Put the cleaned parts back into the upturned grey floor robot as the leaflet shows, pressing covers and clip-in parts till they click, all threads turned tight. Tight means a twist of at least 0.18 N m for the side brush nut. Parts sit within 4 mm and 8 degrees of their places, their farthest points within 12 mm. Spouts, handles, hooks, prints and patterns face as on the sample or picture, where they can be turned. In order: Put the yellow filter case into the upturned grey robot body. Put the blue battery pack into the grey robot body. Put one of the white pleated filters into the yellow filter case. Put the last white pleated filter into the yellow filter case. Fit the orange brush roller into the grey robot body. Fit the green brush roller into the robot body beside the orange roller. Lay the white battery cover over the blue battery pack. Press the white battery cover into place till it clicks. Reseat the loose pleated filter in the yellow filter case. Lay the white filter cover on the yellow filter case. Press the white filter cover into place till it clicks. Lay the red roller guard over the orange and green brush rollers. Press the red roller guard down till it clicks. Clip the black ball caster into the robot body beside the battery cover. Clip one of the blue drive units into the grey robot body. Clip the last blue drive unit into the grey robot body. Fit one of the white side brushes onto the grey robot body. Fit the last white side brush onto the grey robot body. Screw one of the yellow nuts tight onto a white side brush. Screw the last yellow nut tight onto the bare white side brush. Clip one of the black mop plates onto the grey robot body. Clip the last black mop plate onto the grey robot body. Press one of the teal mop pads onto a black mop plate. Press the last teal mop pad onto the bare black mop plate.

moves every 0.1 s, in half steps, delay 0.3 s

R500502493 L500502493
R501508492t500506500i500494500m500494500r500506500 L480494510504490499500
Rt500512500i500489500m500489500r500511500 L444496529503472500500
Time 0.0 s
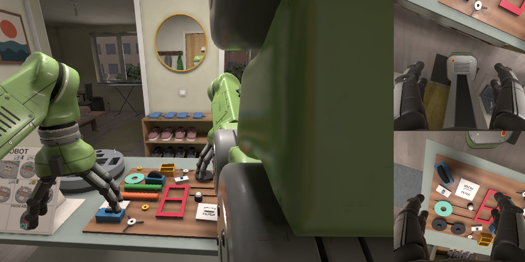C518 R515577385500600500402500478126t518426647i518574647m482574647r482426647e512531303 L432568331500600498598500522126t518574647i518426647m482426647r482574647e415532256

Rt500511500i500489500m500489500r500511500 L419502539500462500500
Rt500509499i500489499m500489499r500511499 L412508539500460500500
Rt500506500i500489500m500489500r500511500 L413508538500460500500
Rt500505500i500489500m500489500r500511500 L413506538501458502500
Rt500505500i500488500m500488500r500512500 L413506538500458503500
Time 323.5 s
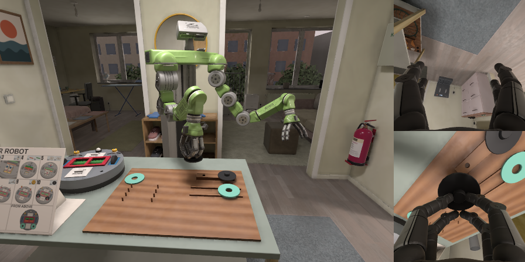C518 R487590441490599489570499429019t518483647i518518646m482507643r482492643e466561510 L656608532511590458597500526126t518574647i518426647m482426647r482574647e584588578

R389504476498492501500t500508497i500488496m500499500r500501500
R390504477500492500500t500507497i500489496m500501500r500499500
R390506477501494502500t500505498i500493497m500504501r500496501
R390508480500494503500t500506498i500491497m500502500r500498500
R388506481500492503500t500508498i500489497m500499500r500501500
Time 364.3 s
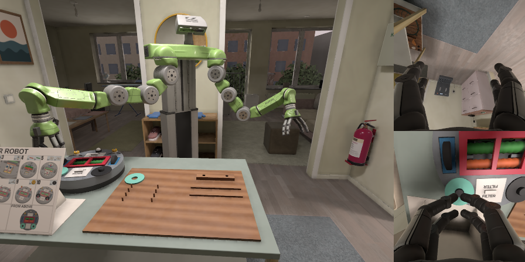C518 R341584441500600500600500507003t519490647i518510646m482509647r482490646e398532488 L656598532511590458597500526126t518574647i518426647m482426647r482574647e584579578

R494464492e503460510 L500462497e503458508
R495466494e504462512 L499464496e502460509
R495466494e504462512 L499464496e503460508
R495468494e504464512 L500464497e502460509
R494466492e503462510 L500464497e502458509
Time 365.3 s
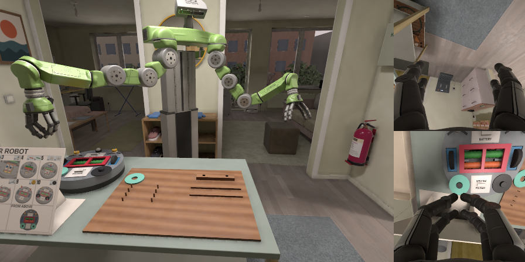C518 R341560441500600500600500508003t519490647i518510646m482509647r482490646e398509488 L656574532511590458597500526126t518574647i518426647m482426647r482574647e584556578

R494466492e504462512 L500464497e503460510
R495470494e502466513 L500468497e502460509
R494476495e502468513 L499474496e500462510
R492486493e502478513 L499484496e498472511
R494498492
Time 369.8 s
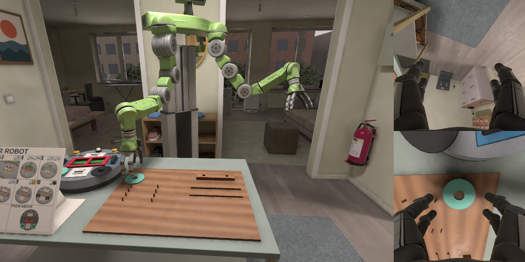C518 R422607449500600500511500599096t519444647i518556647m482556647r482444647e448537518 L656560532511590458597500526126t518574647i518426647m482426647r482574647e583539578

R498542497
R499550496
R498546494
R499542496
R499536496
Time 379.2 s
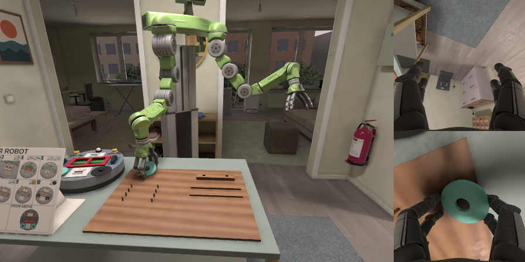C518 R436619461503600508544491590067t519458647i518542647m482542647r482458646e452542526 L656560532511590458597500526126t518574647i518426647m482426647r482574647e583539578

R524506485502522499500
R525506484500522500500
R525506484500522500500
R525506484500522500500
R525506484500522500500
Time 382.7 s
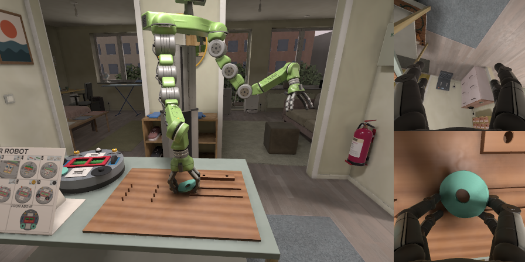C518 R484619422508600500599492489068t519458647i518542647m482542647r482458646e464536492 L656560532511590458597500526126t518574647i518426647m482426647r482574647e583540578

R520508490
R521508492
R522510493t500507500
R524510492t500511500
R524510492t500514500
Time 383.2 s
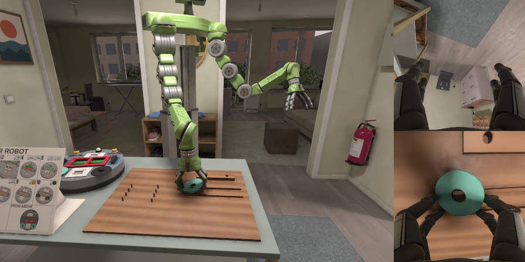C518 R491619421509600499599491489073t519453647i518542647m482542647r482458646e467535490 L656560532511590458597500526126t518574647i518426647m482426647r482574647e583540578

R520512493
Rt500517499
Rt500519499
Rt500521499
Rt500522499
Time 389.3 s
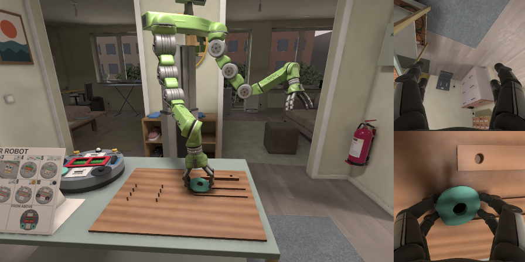C518 R498619428511599499599488489074t518455647i518545647m482544647r482455647e468538496 L656560532511590458597500526126t518574647i518426647m482426647r482574647e583540578

hold
R505506494501500502500t500496500i500504500m500504500r500496500
R508508491501500504500
R508508491501500504500i500503500
R504508492501500504500
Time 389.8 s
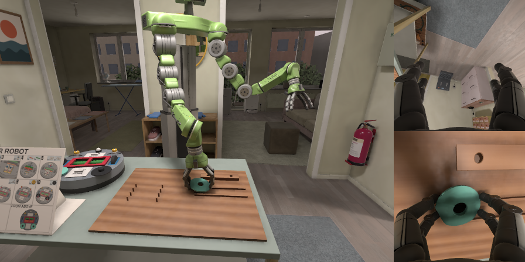C518 R499619427511599499599489489074t518455647i518545647m482544647r482455647e468538496 L656560532511590458597500526126t518574647i518426647m482426647r482574647e583540578

R502508493501500504500
R502508496502500506500
R504508495500500507500
R502510493499500506500
R502510493501500504500
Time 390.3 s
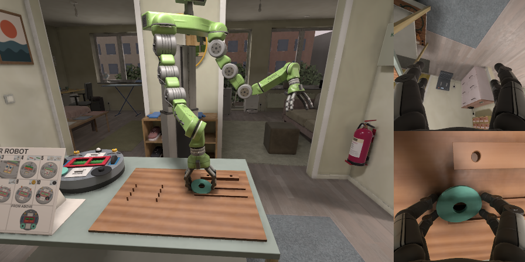C518 R500619427508600499599492489081t518451647i518549647m482548647r482451647e470537494 L656560532511590458597500526126t518574647i518426647m482426647r482574647e583540578

R501508494502500506500
R501510494502500506500
R502510493501500504500
R502508493501498504500
R501506494
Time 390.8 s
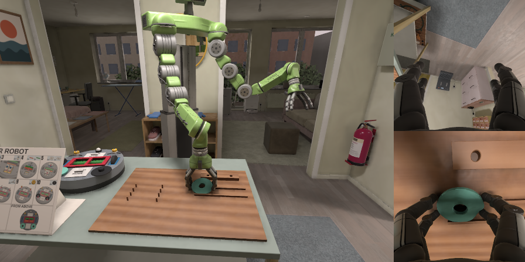C518 R500619427502600500599498489081t518451647i518549647m482549647r482451647e472536493 L656560532511590458597500526126t518574647i518426647m482426647r482574647e583540578

R501506494500500500500
hold
hold
hold
R504508492t500498500i500502500m500502500r500498500
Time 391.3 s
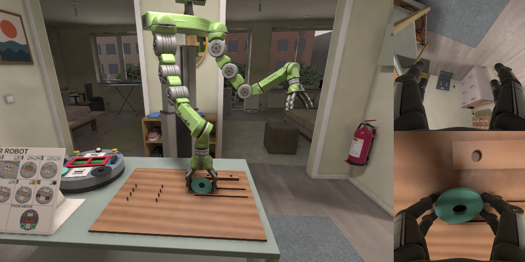C518 R500620427499600500599501490081t518451647i518549647m482549647r482451647e473535492 L656560532511590458597500526126t518574647i518426647m482426647r482574647e583540578

R508508491
R511508492
R510508493
hold
R502506493i500501500
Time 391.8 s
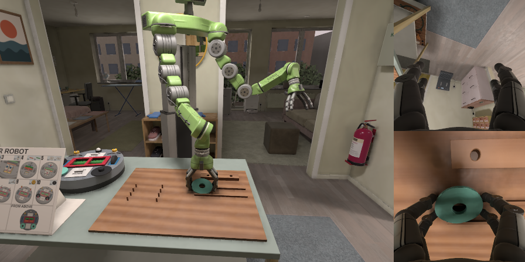C518 R501620426499600500599501489084t518450647i518550647m482550647r482450647e474535491 L656560532511590458597500526126t518574647i518426647m482426647r482574647e583540578

hold
hold
Rt500503500i500497500m500498500r500502500
Rt500505500i500495500m500495500r500504500
hold
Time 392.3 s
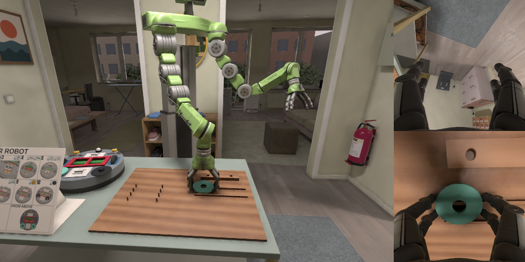C518 R502620426499600500599501489085t518450647i518550647m482550647r482449647e475534491 L656560532511590458597500526126t518574647i518426647m482426647r482574647e583540578

Ri500495500m500500499r500505500
Ri500495500m500502500r500505500
Rt500501500r500505500
Rt500502500
Rt500503500
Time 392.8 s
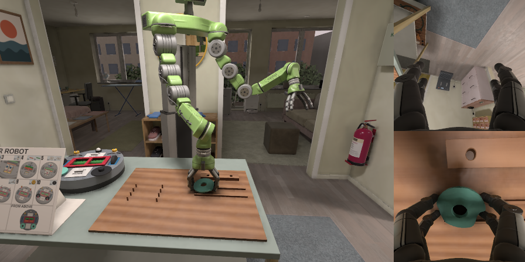C518 R502620426499600500599501489076t518454647i518546647m482547647r482453647e475534491 L656560532511590458597500526126t518574647i518426647m482426647r482574647e583540578

Rt500501500i500497500m500496500r500503500
Rt500503500i500494500m500492500r500506500
Rt500502500i500499500m500496500r500501500
Rt500501500m500499500
Ri500503500m500498500
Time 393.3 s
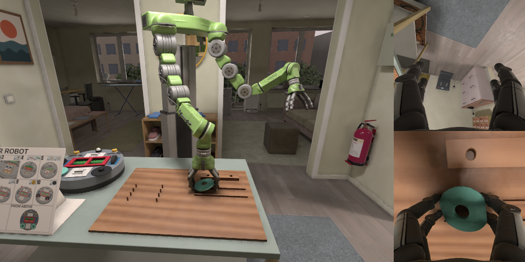C518 R502620426499600500599501489069t518457647i518542647m482549647r482458647e475534491 L656560532511590458597500526126t518574647i518426647m482426647r482574647e583540578

R501496494r500498500
R501484494r500499500
R501480494
R501480494
R501480494
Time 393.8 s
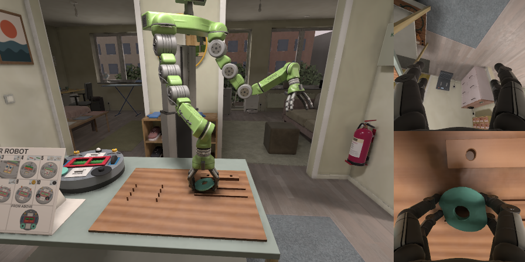C518 R502619426499600500599501489067t518458647i518541647m482543647r482459647e474534491 L656560532511590458597500526126t518574647i518426647m482426647r482574647e583540578

R499482496
R501490494
hold
hold
hold
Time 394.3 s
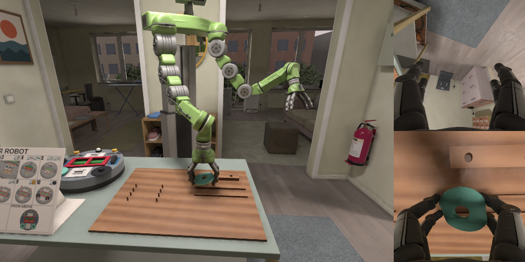C518 R502612426499600500599500489068t518458647i518542647m482542647r482458647e474534493 L656560532511590458597500526126t518574647i518426647m482426647r482574647e583540578

hold
R492470496
R479436498e485494534 Le507498510
R452430503502498499500
R424444509
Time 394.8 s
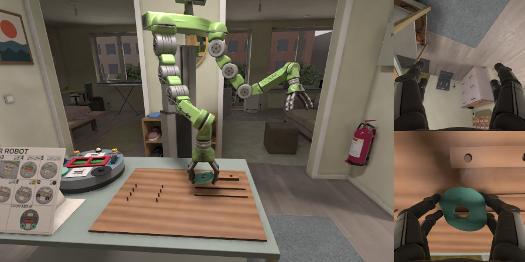C518 R502611426499600500599501489068t518458647i518542647m482542647r482458647e474534493 L656560532511590458597500526126t518574647i518426647m482426647r482574647e583540578

R404466512502496499500
R394488512501494502500
R391500512501494502500
R390504513501494502500
R388506514501494502500
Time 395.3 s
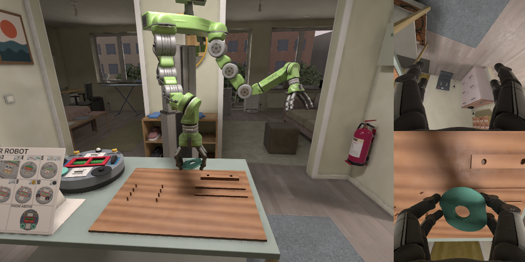C518 R487595429501600500600499491068t518458647i518542647m482542647r482458647e466534500 L656560532511590458597500526126t518574647i518426647m482426647r482574647e583540578

R390506513501496502500
R390506513501496502500
R390506513501494502500
R390506513501494502500
R390508513501496502500
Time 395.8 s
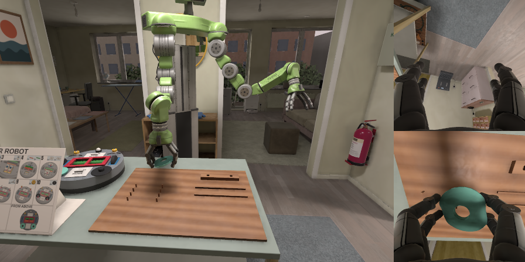C518 R457595433501600500600499496068t518458647i518542647m482542647r482458647e455536507 L656560532511590458597500526126t518574647i518426647m482426647r482574647e583540578

R388506511501496502500
R390504513501494502500
R390506513501494502500
R390506513500496503500
R390508513500496503500
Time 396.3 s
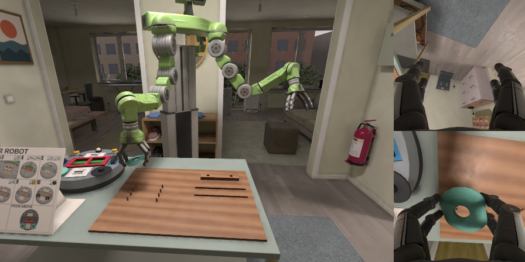C518 R427595438501600500600499501068t518458647i518542647m482542647r482458647e446535509 L656560532511590458597500526126t518574647i518426647m482426647r482574647e583540578

R394510512501494502500
R413522508e471490502
R436536505501498502500e480494507
R466530501
R489514496
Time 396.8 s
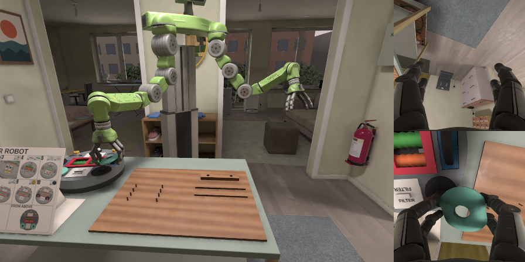C518 R397595443501600500600499506068t518458647i518542647m482542647r482458647e435532505 L656560532511590458597500526126t518574647i518426647m482426647r482574647e583540578

hold
hold
hold
hold
R495518496
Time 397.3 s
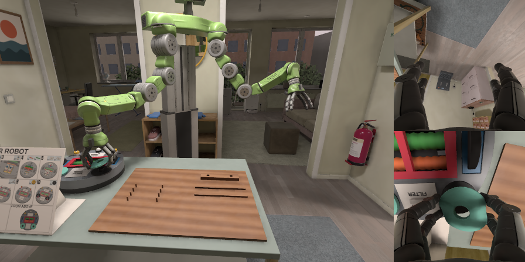C518 R389599444500600500600500507068t518458647i518542647m482542647r482458647e431531504 L656560532511590458597500526126t518574647i518426647m482426647r482574647e583539578

R492528496500500503500
R495530496
R498524494
R498516494
hold
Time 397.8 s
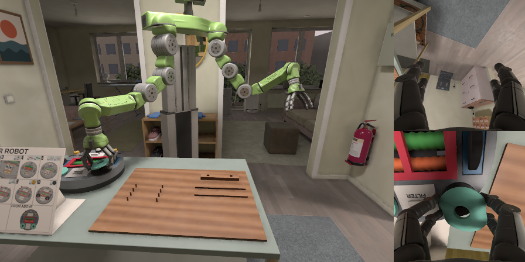C518 R388602444499600500600501507068t518458647i518542647m482542647r482458647e431532504 L656560532511590458597500526126t518574647i518426647m482426647r482574647e583539578

R498508497
hold
hold
hold
R496506495
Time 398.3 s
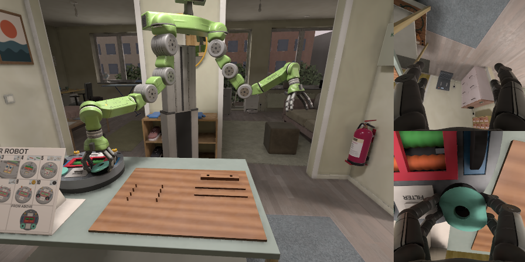C518 R388604444499600500600501507068t518458647i518542647m482542647r482458647e431533504 L656560532511590458597500526126t518574647i518426647m482426647r482574647e583539578

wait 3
Rt500494500i500506500m500506500r500494500
Rt500489500i500511500m500511500r500489500
hold
hold
Rr500493500
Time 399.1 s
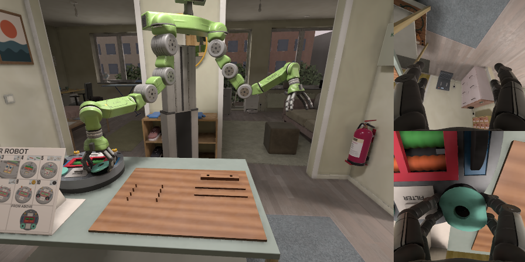C518 R388604444499600500600501507070t518457647i518543647m482543647r482457647e431533504 L656560532511590458597500526126t518574647i518426647m482426647r482574647e583539578

Rr500492499
R496506495r500498500
hold
Rr500501500
hold
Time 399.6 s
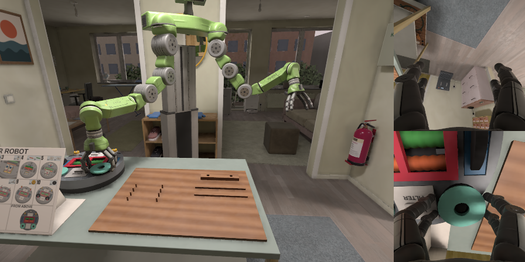C518 R388604444499600500600501507089t518447647i518552647m482553647r482447647e431533504 L656560532511590458597500526126t518574647i518426647m482426647r482574647e583539578

hold
R502496493t500498500i500503500m500502500r500498500
R505484494500500497500
R501476494i500502500
R496474495
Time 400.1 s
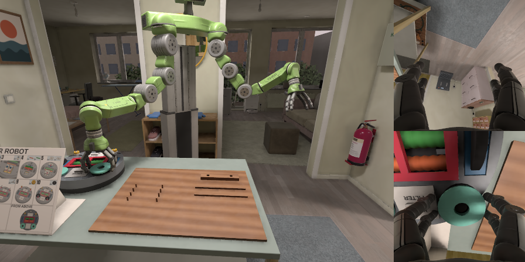C518 R388604444499600500600501507089t518447647i518552647m482553647r482447647e431533504 L656560532511590458597500526126t518574647i518426647m482426647r482574647e583539578

R496486495
R499498496
hold
R498506494
Rt500512500i500492500m500492500r500508500
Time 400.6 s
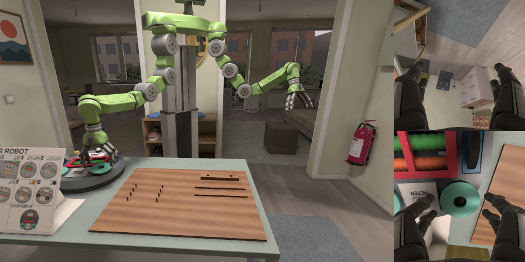C518 R389598444500600500600500507093t518445647i518555647m482554647r482445647e431531504 L656560532511590458597500526126t518574647i518426647m482426647r482574647e583539578

Rt500522500i500487501m500487501r500513501
Rt500517501i500489501m500489501
Rt500513501i500491501m500491501r500509501
Rt500512501i500491501m500492501r500509501
Rt500513500i500491501m500492501r500509501
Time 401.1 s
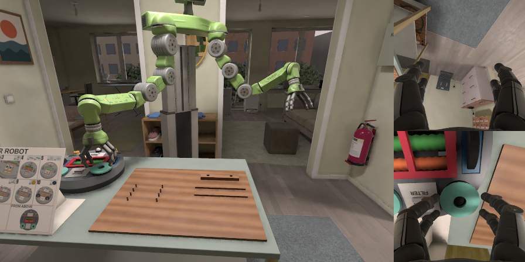C518 R389597444500600500600500507070t518461647i518546647m482546647r482453647e431531504 L656560532511590458597500526126t518574647i518426647m482426647r482574647e583539578

Rt500514500i500491501m500492501r500509501
Rt500514499i500491501m500491501r500509501
Rt500512498i500491500m500491500r500509500
Ri500490500m500491500r500510500
Ri500490499m500490499r500510499
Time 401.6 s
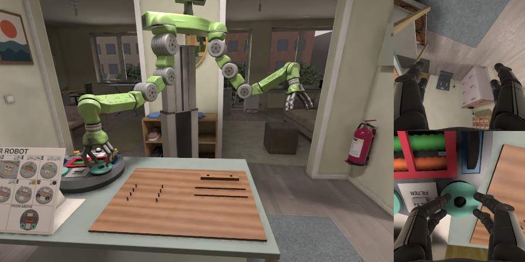C518 R389597444500600500600500507038t518480648i518534649m482534649r482466649e431531504 L656560532511590458597500526126t518574647i518426647m482426647r482574647e583539578

Ri500490499m500491499r500510499
Rt500501500i500490499m500491499r500510499
R496508495i500491498m500491499r500509498
R499518496i500492499m500491499r500508499
R499528496i500494499m500493499r500506499
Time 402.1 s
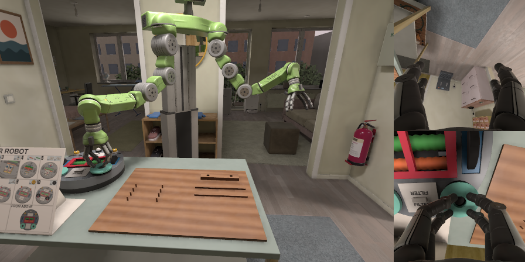C518 R389597444500600500600500507014t518490646i518520648m482521648r482480648e431531504 L656560532511590458597500526126t518574647i518426647m482426647r482574647e583539578

R499532496
R499530496
R502538496t500499501i500498499r500502499
R502544496t499497503i500496499
R505552496t499495504i500494498r500499500
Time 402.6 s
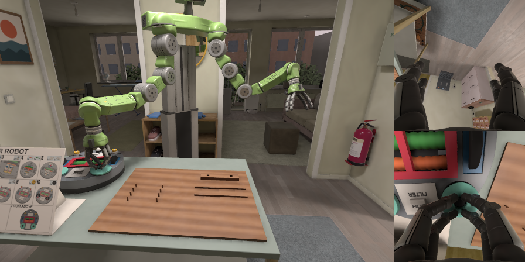C518 R388600444499600500600501507003t519491646i518511647m482511647r482490647e431532504 L656560533511590458597500526126t518574647i518426647m482426647r482574647e583539578

R505558496t498493505i500492497r500497502
R508560497t499495504i500491497r500495503
R508558497i500490497
R508542497i500501501r500496503
R509522498i500503502r500494503
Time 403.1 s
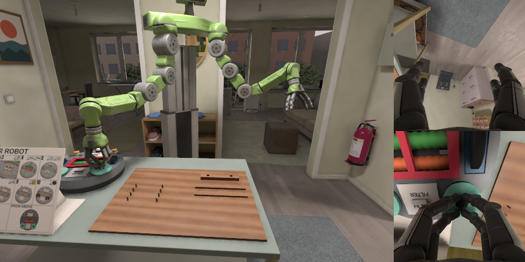C518 R388601444497600499600503507000t519494645i518510647m482510647r482493645e430531502 L656560533511590457597500526126t518574647i518426647m482426647r482574647e583539577

R508506497i500503501r500492504
R506492498i500501500r500491504
R503492498r500492503
Rr500499500
Rr500504498
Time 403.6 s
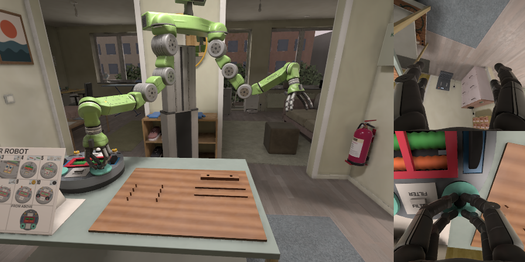C518 R389600443499600501600501507004t519490648i518510647m482510647r482488648e431531503 L656560532511590458597500526126t518574647i518426647m482426647r482574647e583540577

Rr500506497
R496506495r500505498
hold
R495508494
hold
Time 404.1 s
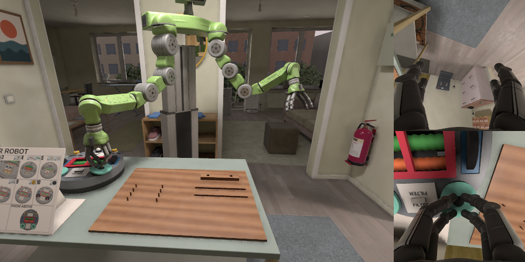C518 R389598444500600500600500507005t518489649i518510647m482510647r482488647e432531504 L656560533511590458597500526126t518574647i518426647m482426647r482574647e584539578

hold
hold
R498518494
R497530492
R496534495
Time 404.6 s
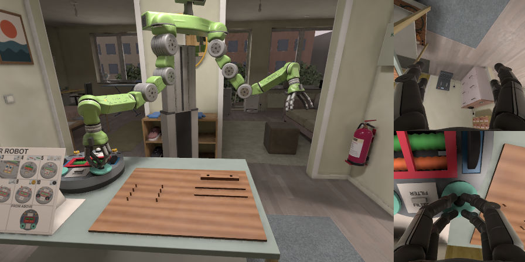C518 R389598444500600500600500507005t518489649i518510647m482510647r482490647e431531504 L656560532511590458597500526126t518574647i518426647m482426647r482574647e583539578

R499536496
R502544496
R505554496r500497501
R506562495t499496502r500494502
R508570497i500499500r500491504
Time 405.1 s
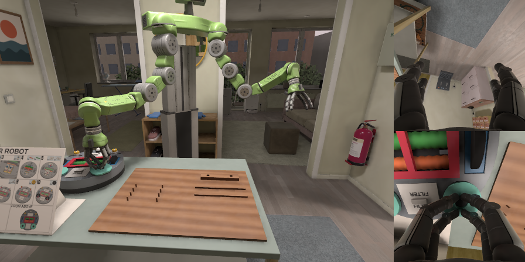C518 R387600444498600499600502507001t519493646i518510647m482510647r482492646e431532503 L656560533511590458597500526126t518574647i518426647m482426647r482574647e583539578

R508570497i500498500m500499500r500490504
R508566497r500489504 L494500485
R492516483502500499500 L494500485
hold
Rr500497502
